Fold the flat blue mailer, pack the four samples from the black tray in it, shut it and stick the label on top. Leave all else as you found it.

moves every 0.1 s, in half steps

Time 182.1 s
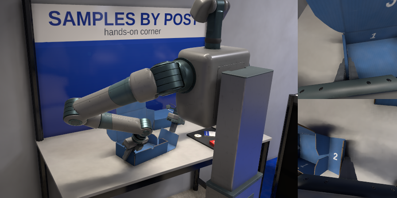C518 R536697650471592473568540562000e625588685 L475695593463585538573501568009e428607534

R494468494497500505500e505482503
R490446488496500507500
R483436480494500506500
R471432469494500506500
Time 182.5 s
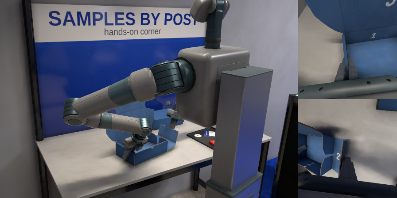C518 R535691649468590471566543561000e627585685 L475694593464585539573500568009e428607533

R460434461492500507530
R455446456489500512500
R455464456483500518540
R455480456482500522530
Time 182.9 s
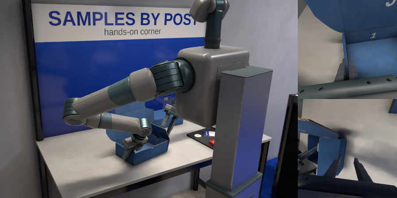C518 R528681642462586465563552558060e626584686 L475694593464585538573500568009e428607534

R454488455479500523516e490522497
R441484444478500525500
R433480438479500523500
R445486446490500511500
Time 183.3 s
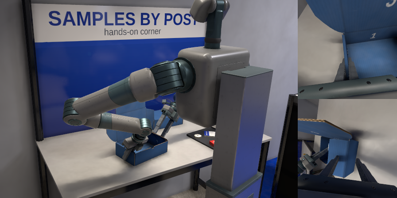C518 R518679634451575455555566551068e624588685 L475695593464585538573501568009e428607533

R465496463505500496500
R483506480516500483500
R491512486521500477497
R494520490526500473500e422492506
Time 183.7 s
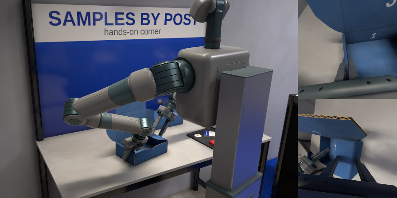C518 R515680630458582461560557556065e615588686 L475695593463585538573501568009e428607534

R497530494527500471493e412496503
R499536497529500470500
R501542498526500473492
R504544502520500479500
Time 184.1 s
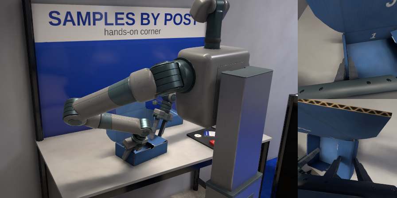C518 R515685631472593475568537563051e602587687 L475695592463585538573501568009e428607534

R504546502515500485495
R505548503509502491500
R506546501509502491490
R506540501513500484493
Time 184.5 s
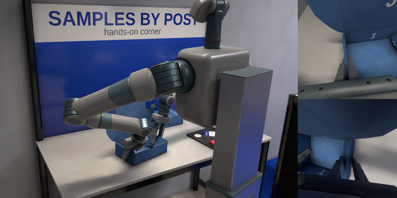C518 R516692632479596481571528565038e596590685 L475694593463585538573501568009e428607534

R503532495522500475500
R502524496528500469500e394502478
R504518497532500469490e390500473
R506510501534502486500e421500479
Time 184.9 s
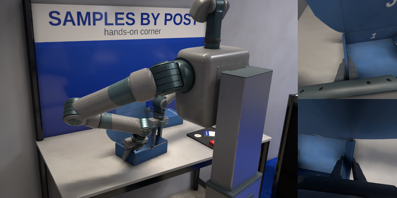C518 R516695632495600497573506568031e581591682 L475694593463585538573501568009e428607534

R509504500536502505490e463514485
R514500503536502521491
R512498502536500530490
R514496503537500533493 L504496502
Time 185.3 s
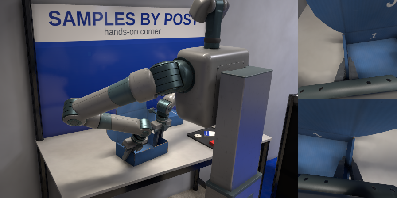C518 R518696633485597517574500568017e578594681 L475695592464585539574501567009e428607533

R511494501539500534493
R509494500539500534500e508558480
R510494498535500532493e505556478
R508494497526500523500
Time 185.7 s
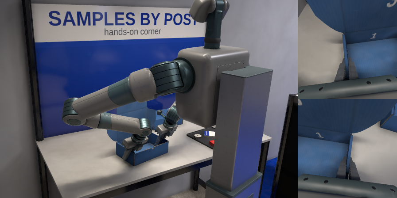C518 R519695634468588536574500567009e580603678 L475694593464585540575500567009e428607533

R506494497515498515504
hold
hold
R504500500
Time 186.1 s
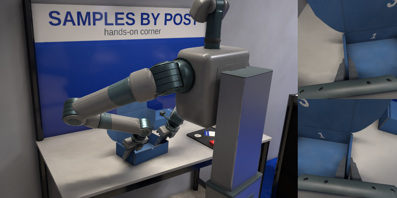C518 R519694633463585539574501568014e580606676 L475694593464585539574500567009e428607533

hold
R503498499500500500500 L501498498500500500500
R504498500
R504500500499500497500
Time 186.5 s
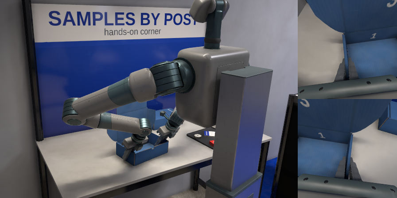C518 R519694633463584539574501568014e581606676 L475694593465585539574500567009e428607533

R504500500
R504500500
hold
hold
R503498499501500498497 L501498498502498501521
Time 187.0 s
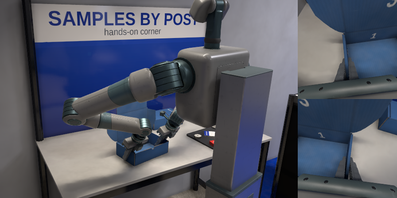C518 R520695634464585539573501568014e581606677 L476695593465585539574500567009e428607534

R503498499501500498496
hold
L501498498
L505490496498500499500
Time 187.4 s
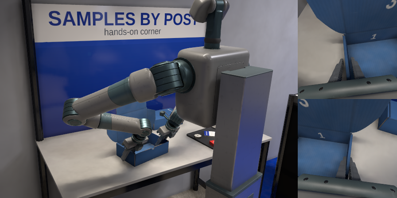C518 R520695634465585539574500568010e581606677 L475694593464585539574500568030e428607533

R501498498502500501497 L511470488496502495500
L520444479492502494500e484464505
L529414466488502489500e478446507
L538398470485504485500e476434515
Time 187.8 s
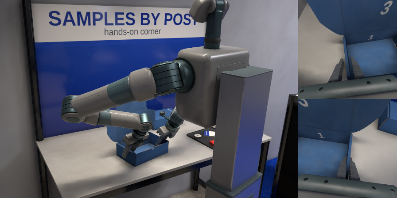C518 R520695634464585539574499568009e580606676 L477689591467587537574500567030e426603534

L541394490486506484500e477426522
L543406525488512480500e483424532
L546426567492516477500e491426543
L551448600495522475500e500438547
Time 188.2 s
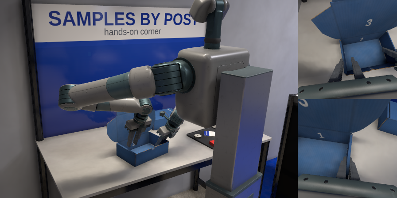C518 R520695634465585540574499568009e580606676 L484672592479593531578497563030e423591538

L561470616498524474500e510456555
L570486621499524472497e519476558
L575496619499524472500e526488561
L578500618501524473500e533498562
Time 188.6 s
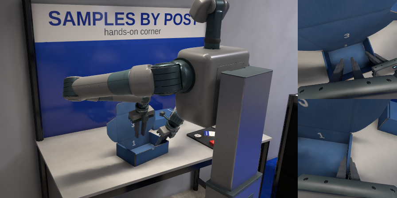C518 R520695634465585540574499568009e580606676 L495668612497595531584486552027e426586549

L579504616501526473497e536500564
L581512613501524473500e540512562
L579526603501524473497e547524561
R501498498 L569538584500520478500
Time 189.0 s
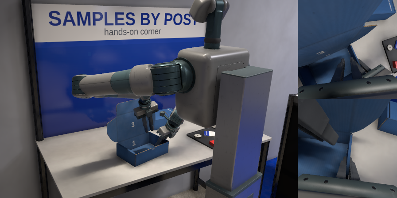C518 R520695634465585540574499568009e580606676 L508670631516594529587473540021e433586560

L550544556501514485497
L530536529503508490500
L514524507503504495497
hold
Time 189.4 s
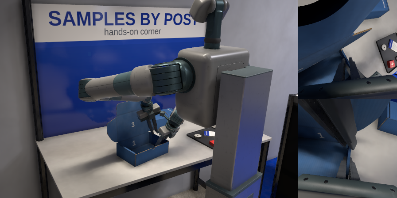C518 R520695634464585539574499568009e580606676 L515676638524593528588467535015e437592564

L499502497500500500497
hold
L501498498500500500497
hold
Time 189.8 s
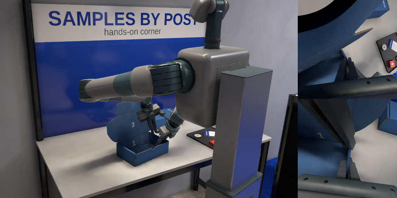C518 R520695634464585540574499568009e580606676 L515677638525593528588466534008e437592564

L502498496500500500497
L499500497500500500492
L499510497
L499524497
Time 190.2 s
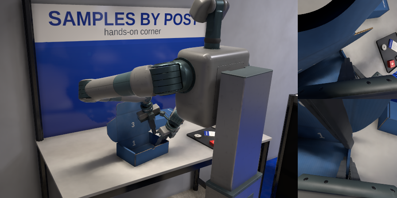C518 R520695634464585540574499568009e580606676 L515677638525593528588466534000e437592564

L500534496
L498538495
L497544494
L495552493
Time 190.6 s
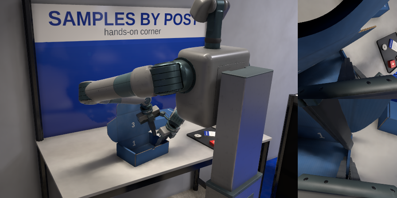C518 R520695634464585540574499568009e581606676 L515679638526592530587464533000e437594562

L495556493e511524501
L495556493
hold
L497552494
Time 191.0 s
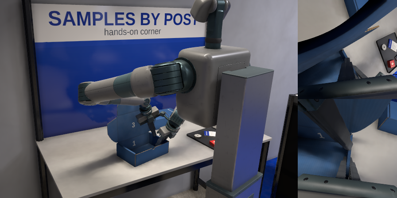C518 R520695634464585539573500568009e581606676 L515680638528591531587463533000e437595561

hold
hold
R499496497500500500521
hold
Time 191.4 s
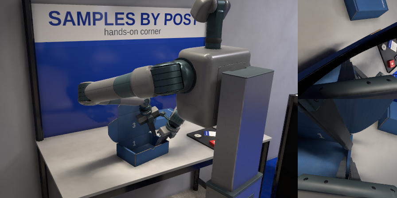C518 R520695633464585539573500568024e581606676 L515680638528591531587462533000e437595561

hold
hold
R502494501498500499500 L497546494
R507478495495502497500 L497532494
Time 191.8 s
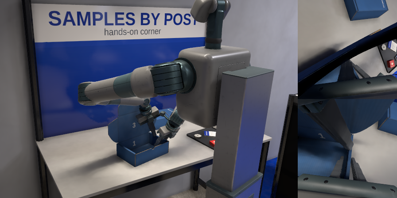C518 R520694633464585539573500568030e580606676 L515680638528591531587462533000e437595561

R516456486492502494503e496472512 L497512494
R527430474489502490500e493460517 L498484495494498508500
R532410465488502489506e490448519 L493456487494496508500
R537404461484502487500e494442520 L482434470490492511500
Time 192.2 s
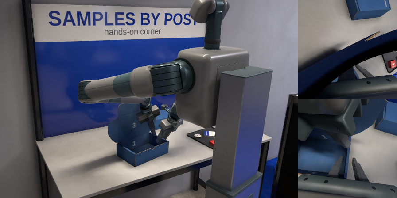C518 R523685630468588535574500567039e580601679 L514679638526592528587465535000e437593563

R537412468483502484506 L465424446485486512500
R534432482479502480500 L450436419478480516500
R530454498475500475505 L435452405474476516500e465440472
R528468510471500473500 L427468398473474517500e465446468
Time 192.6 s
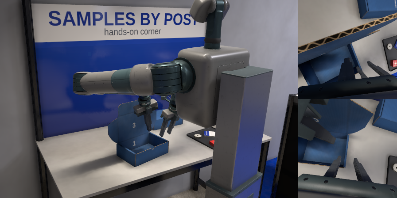C518 R530672627480595523575500567050e582591683 L505667625515597519585478548000e432583561

R528474515469500472500 L421480393471474516500e466454462
R527476517469502472500 L420486390471474516500e468462458
R527476514470502475500 L424486395474476516500e469466456
R521480511475500480500 L438488411477480513500e476472465
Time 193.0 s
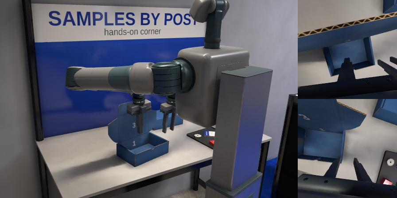C518 R534669630495600506575500566050e590580687 L492664608504600506578493562000e427576554

R514484507482500486500 L454490433483484511500
R507490504490500493500 L473494461
R504496500496500495500
R503498499
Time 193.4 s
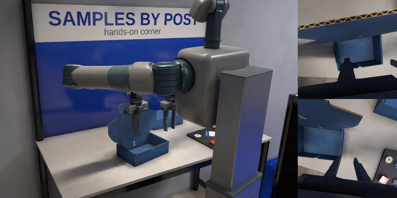C518 R536667631500600500575500566050e593576688 L488663602500600500575500566000e424573550

hold
hold
hold
B494498500
B482493500
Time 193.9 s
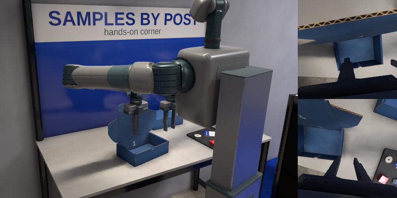C518 R536667631500600500575500566050e594576688 L488663602500600500575500566000e425573550

L505498496500500500500 B467487500
B455482499
B446478499
B443477499
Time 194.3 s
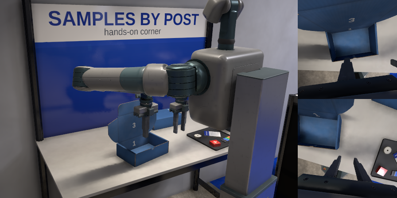C518 R553667623500600500575500566050e610576680 L505663594500600500575500566000e441573543

B446478499
B454482499
L492504503 B466486499
B480492500
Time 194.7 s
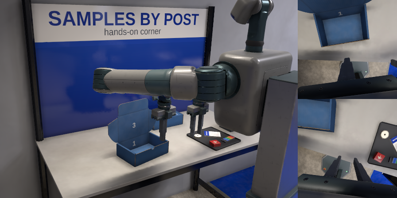C518 R573667614500600500575500566050e630576671 L525663585499600500575500566000e460573534

hold
hold
hold
hold
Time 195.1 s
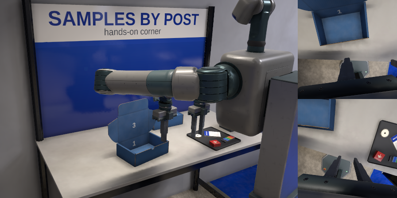C518 R573667614500600500575500566050e631576670 L525664585500600500575500566000e462573533

hold
hold
hold
hold
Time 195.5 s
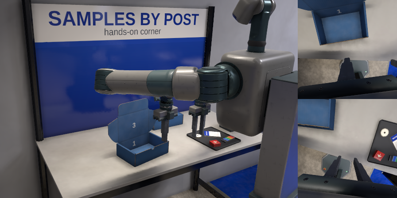C518 R574667613500600500575500566050e631576670 L526663584500600500575500566000e462573533

hold
R507500513500496500500 L492494498502506501500
R518502530500490500506 L481488497504512500500
R536504561500482500500 L462480498507522499500
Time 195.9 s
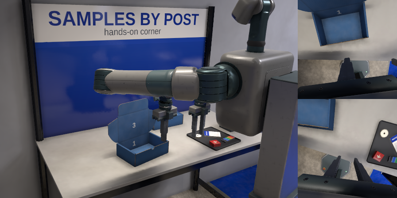C518 R574667614500600500574500567052e634575670 L525663584500600500576500565000e461572532

R548508589502474501511 L444474500509532500500
R559510612502468501500e619468506 L431470502512540499500
R567514623502464501511e618468499 L422466502512544499500
R568514628500462500500e616470493 L420464501513546500500
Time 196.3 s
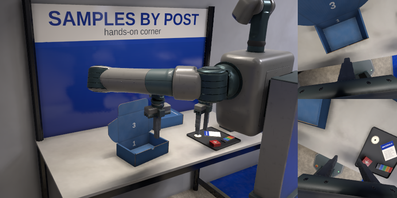C518 R583669632500600500562500579078e651571671 L514658585501600506588496547000e456568522

R568514628501462498511e607472490 L419464500513546500500
R568512628503462499500 L419462500513546500500
R568512628503462499511 L421464499513546500500
R568512628502462501500 L420464501512546502500
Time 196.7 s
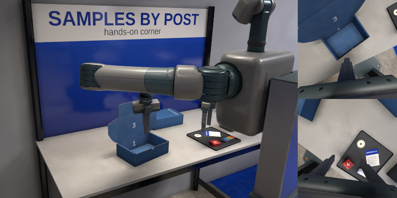C518 R594672653500600500543500590100e669567669 L501653585504599513597493522000e452562509

R568512628502462501511 L421464499512546502500
R568512624502462501500e553490485 L420464501513546500500
R563512617503464499511 L421464499513546500511
R550508594503472499500 L421464499513546500500e493486440
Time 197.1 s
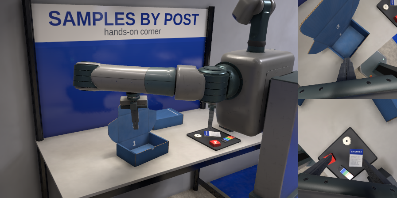C518 R605674674500600499523501597122e680566666 L488647586508598519600493495011e450560497

R536504569503480499500 L421464499513546500516e495488453
R521502538503488499500 L420464501513546500500
L421468504513548500515
R504500502 L420478510513548500500
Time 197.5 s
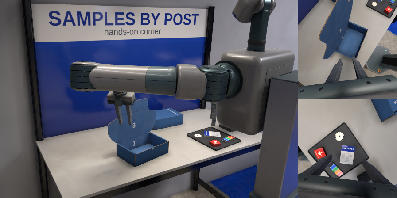C518 R610675683500600500514500599122e681564666 L475641587514596523595493469042e449558489

L423484518513546500508
R501496498500500500500 L424488525513546500500
L423492530512546502500
L425494531512546502500
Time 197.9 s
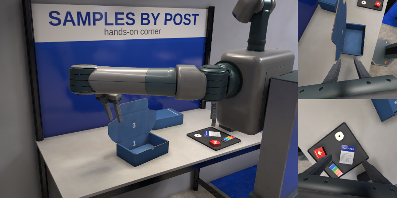C518 R610675683500600500514500599122e681564666 L462639590521594525583496445050e449561489

L431496529512542502500
L443496522511534501500
L460496515509524500500
L477498509506514501500
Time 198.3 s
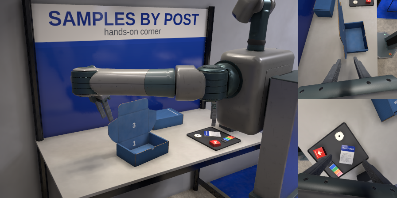C518 R610675683500600500514500599122e681564665 L452639595527593526570500428050e450564494

hold
hold
hold
hold
R502516496500500500497
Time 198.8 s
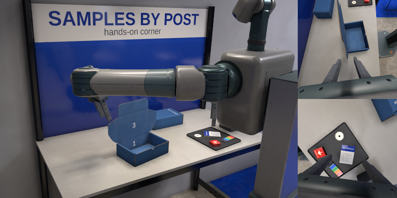C518 R610675683500600500514500599122e682564665 L450639596527593526567501426050e450564495

R504536497
R506564497500502500497
R509582496
R507586495500502500497
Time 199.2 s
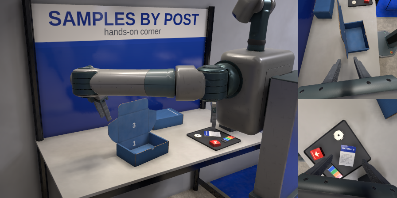C518 R611684683500600500514500599116e679568666 L450639596527593527568501426050e450564495

R505578496
R502560496502500501497e469526507
R501544498
R501524498502500501497
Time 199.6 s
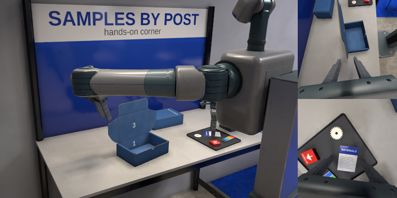C518 R611695682500600500515500599110e675573667 L450639596527593526568501426050e450564495

R501510498
R501500498500500500497
R501498498
R501498498500500500497
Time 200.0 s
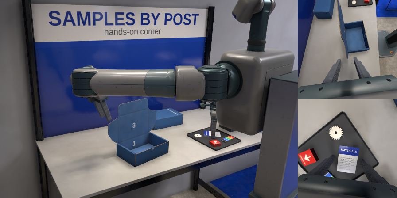C518 R611697682500600500515500599104e674574667 L450639596527593527568501426050e450564495

hold
R501498498500500500497
hold
R501498498500500500497
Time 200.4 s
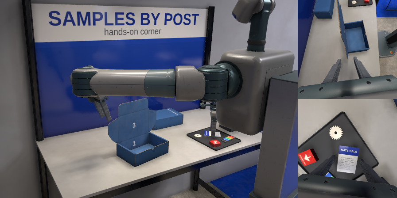C518 R611697682500600500515500599098e674574667 L450639596527593526568501426050e450564495

hold
R499498497500500500497
hold
R501498498500500500497
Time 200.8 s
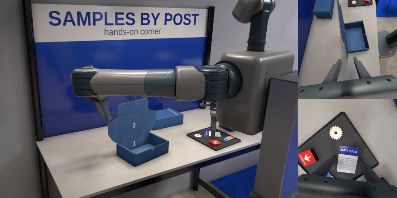C518 R611697682500600500515500599092e674574667 L450639596527593526568501426050e450564495

hold
R501498498502500501497
hold
R501496498500500500497
